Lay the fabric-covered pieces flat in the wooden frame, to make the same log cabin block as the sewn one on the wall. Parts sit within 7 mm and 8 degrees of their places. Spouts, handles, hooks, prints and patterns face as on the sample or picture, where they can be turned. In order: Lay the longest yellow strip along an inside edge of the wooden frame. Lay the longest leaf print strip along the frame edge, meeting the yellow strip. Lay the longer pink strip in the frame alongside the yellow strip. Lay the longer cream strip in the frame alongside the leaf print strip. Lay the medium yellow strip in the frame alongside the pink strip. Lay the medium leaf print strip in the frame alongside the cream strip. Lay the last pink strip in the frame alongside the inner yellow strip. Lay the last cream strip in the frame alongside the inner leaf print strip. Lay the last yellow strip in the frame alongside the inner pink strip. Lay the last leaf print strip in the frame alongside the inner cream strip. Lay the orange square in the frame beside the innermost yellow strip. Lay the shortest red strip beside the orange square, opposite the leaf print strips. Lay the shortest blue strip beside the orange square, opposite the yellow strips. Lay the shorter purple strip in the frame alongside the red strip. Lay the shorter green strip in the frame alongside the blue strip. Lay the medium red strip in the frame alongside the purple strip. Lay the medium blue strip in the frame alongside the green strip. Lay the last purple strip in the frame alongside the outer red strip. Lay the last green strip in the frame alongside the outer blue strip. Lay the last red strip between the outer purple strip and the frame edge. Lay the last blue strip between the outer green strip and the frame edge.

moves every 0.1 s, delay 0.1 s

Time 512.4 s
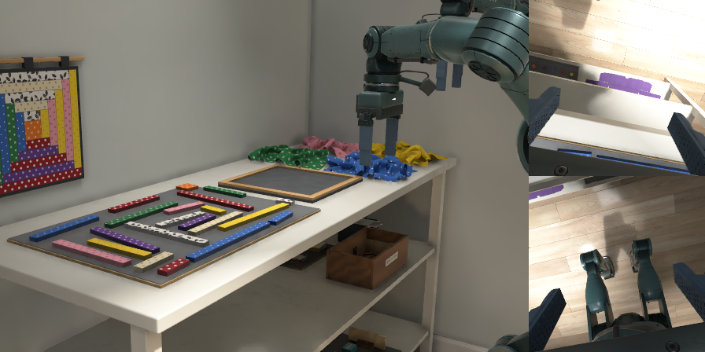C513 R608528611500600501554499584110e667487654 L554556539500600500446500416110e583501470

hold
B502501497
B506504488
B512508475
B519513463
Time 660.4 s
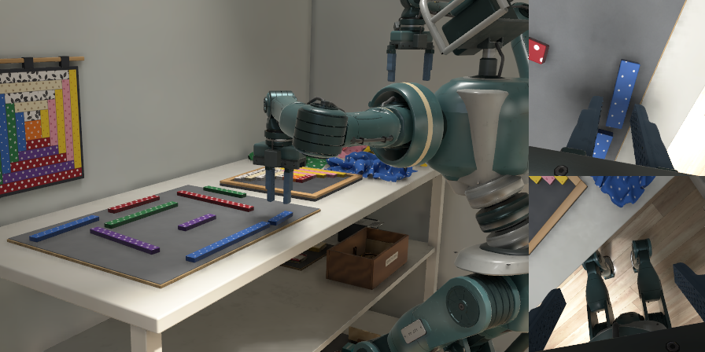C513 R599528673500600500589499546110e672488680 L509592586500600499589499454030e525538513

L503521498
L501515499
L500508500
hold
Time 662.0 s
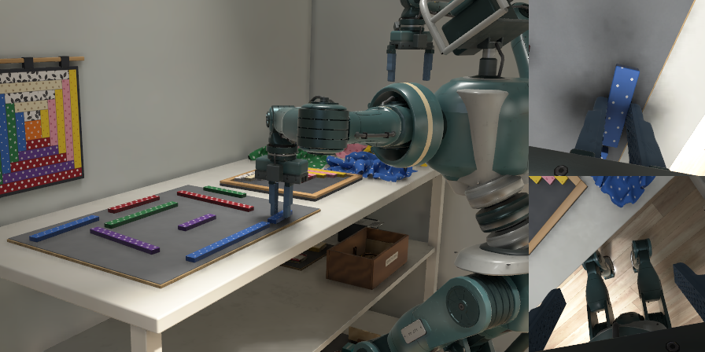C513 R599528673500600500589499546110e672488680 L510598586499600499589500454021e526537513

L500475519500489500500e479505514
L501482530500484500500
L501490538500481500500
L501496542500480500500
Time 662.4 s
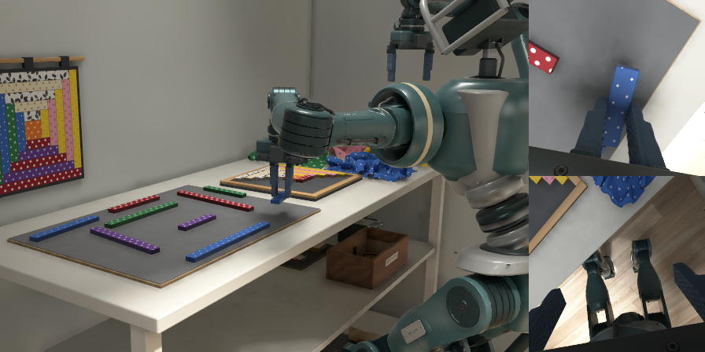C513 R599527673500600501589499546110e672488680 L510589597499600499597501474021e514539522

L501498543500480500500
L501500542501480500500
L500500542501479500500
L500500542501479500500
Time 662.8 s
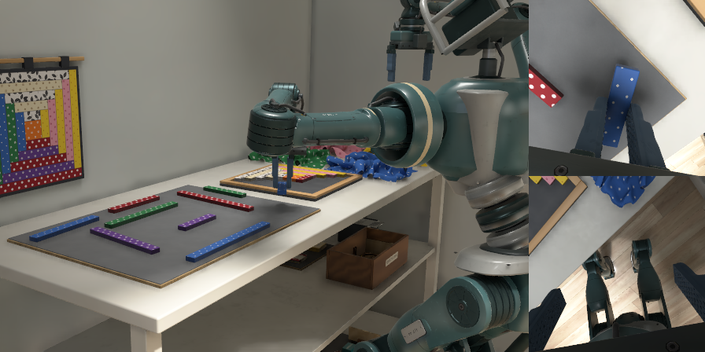C513 R599528673500600501589499546110e672488680 L511588612499600499600501499021e504542536

L500500542500480500500
L501500543500480500500
L501500543500479500500
L500500542501479500500e490503543
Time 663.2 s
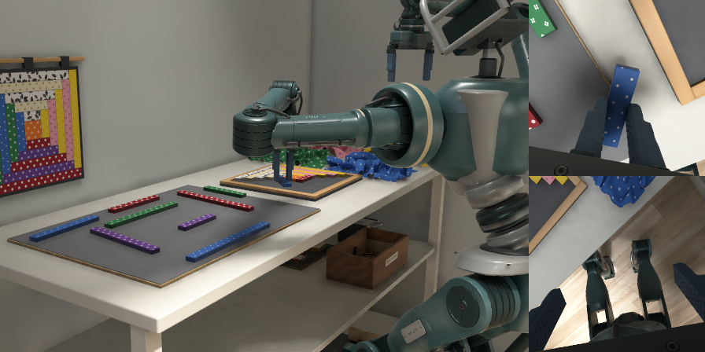C513 R599528673500600501589499546110e672488680 L512588632500600499595501532021e494547561

L500500542501480500500e494502544
L500499542501480501500
L501500542500480500500
L501500542500480500500
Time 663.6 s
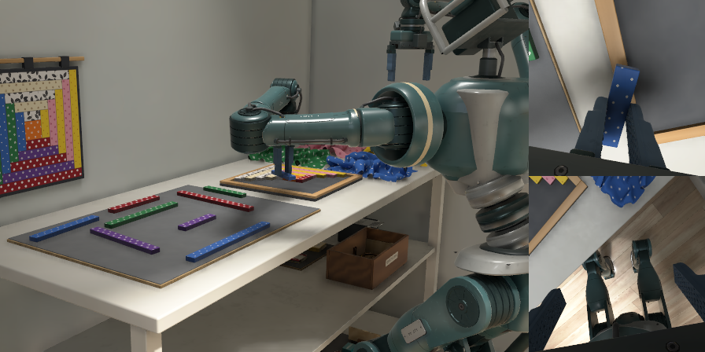C513 R599527673500600501589499546110e672488680 L513588648499600499584501555021e493548575

L501500543500480500500
L501500542500480501500
L500499539501481501500
L500499532501485500500
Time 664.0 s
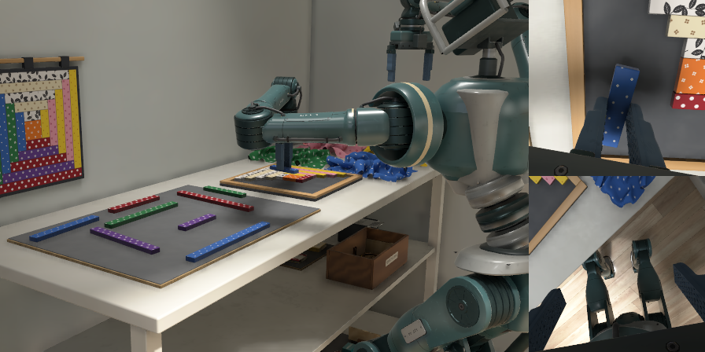C513 R599528673500600501589499546110e672488680 L514588665499600498565502576021e495549593

L500500524501489500500
L500501513500494500500
hold
hold
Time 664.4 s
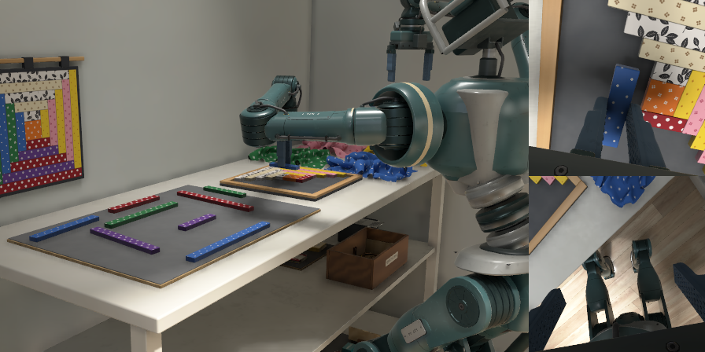C513 R599528673500600501589499546110e672488680 L514588674500600498554502584021e498549602

hold
hold
L502503502
L503508505
L505514509
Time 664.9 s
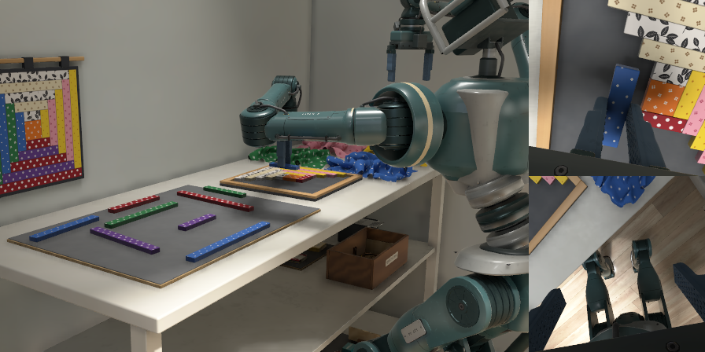C513 R599528673500600500589499546110e672488680 L515589674500600499554501584021e498549602

L506517511
L506516509501500501500
L503512506
L501509502
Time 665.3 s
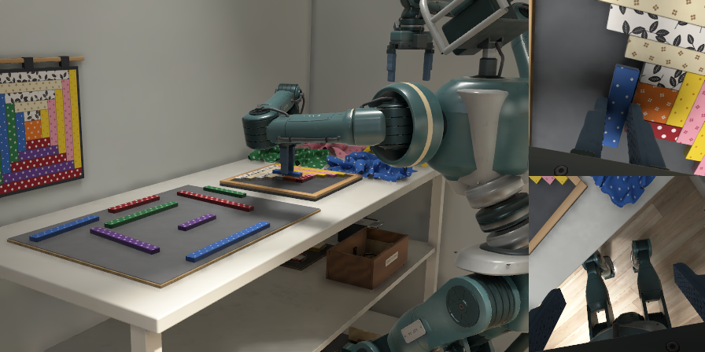C513 R599528673500600500589499546110e672488680 L517595677499600499554501584021e500552606

L500507501
L499505502
L498503503
L499501504
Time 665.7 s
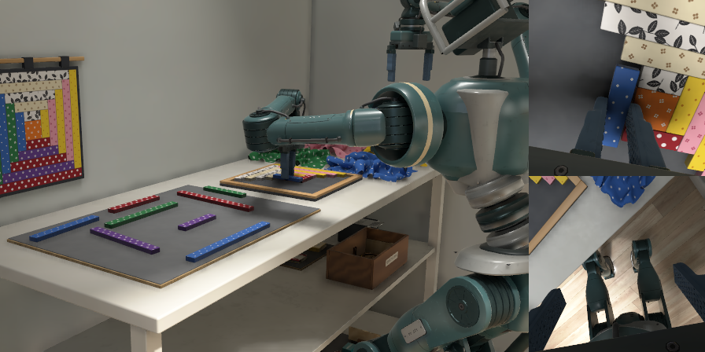C513 R599528673500600500589499546110e672488680 L517598678499600499554501584021e500553606

hold
hold
L500500500500500500510
L500500500500500500505
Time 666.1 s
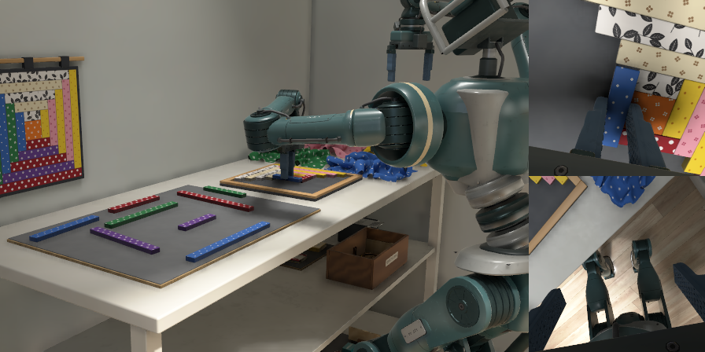C513 R599528673500600500589499546110e672488680 L517598679499600499554501584021e500553607

hold
hold
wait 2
L500492500500500500504
L499483498500501500500
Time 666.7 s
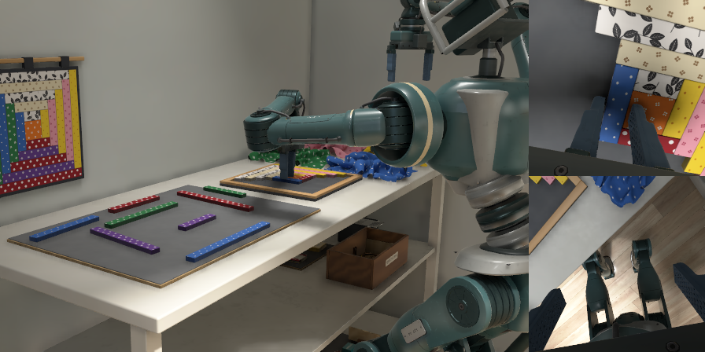C513 R599528673500600500589499546110e672488680 L517598679499600499554501584026e500553607

L494477489500505500500
L489477478500511500500
L483483466500516500500
L480491459500518500500
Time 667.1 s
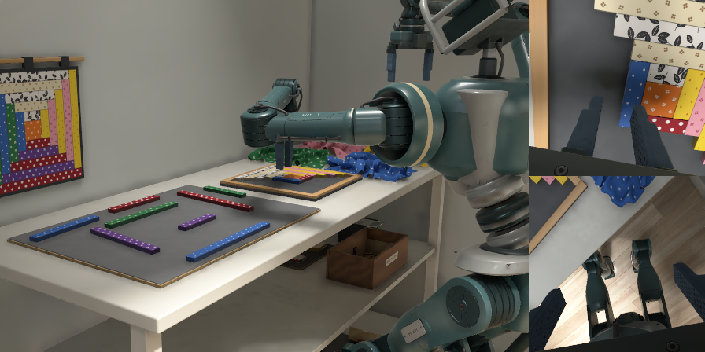C513 R599528673500600500589499546110e672488680 L514589673498600500562501578030e498550603

L478498455499519500500
L478499454500520500500
L478499454500520499500
L478500455500520500500
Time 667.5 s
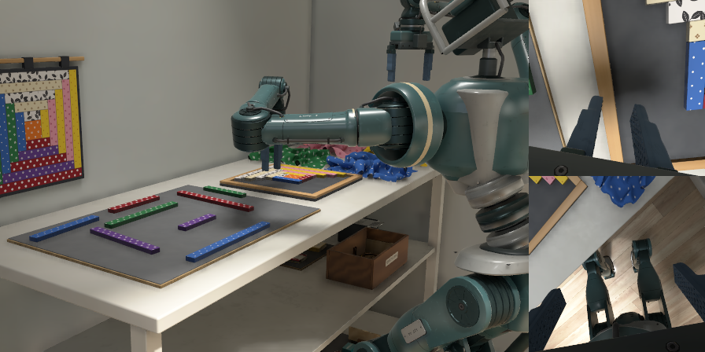C513 R599528673500600500589500546110e672488680 L503588653499600500583501555030e493549579

L478501455499520500500
L478500455499519500500
L478500455500519500500
L478500455500520500500
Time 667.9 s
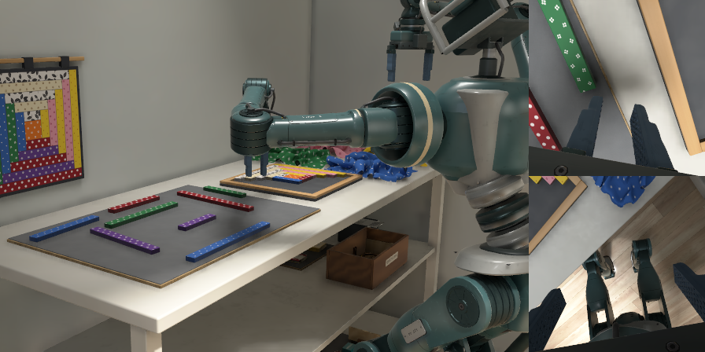C513 R599528673500600500589500546110e672488680 L493588634499600500595501530030e495547560

L478500455500520500500
L478500455499520500500
L478500455499520500500
L477500455500520500500
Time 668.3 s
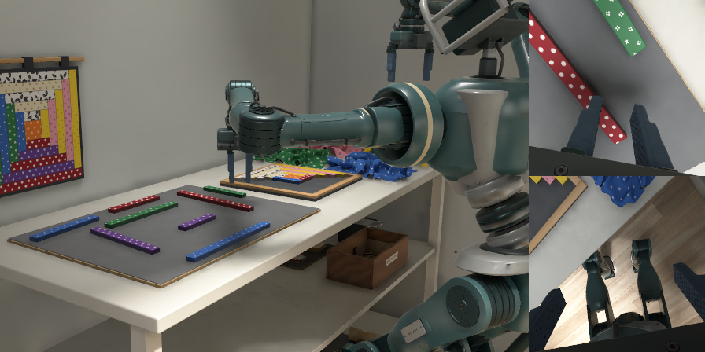C513 R599528673500600500589500546110e672488680 L484588618500600500600500505030e499544547

L477500455500520500500e517495469
L478500455499520500500
L478500455499520500500
L478500455499520500500
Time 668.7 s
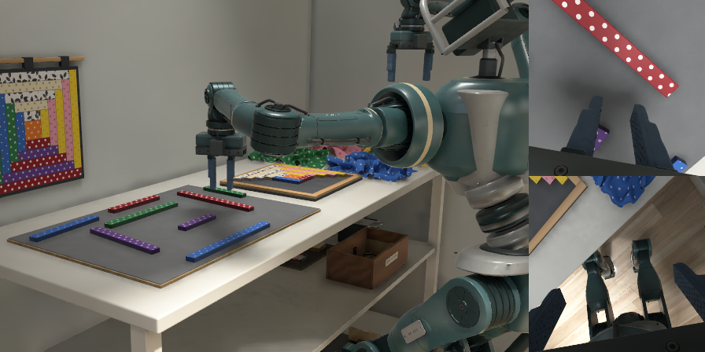C513 R599528673500600500589499546110e672488680 L473588597500600499597500474030e507541531

L478500456500519501500
L479500458500518501500
L483500465499515500500
L488500476499512500500
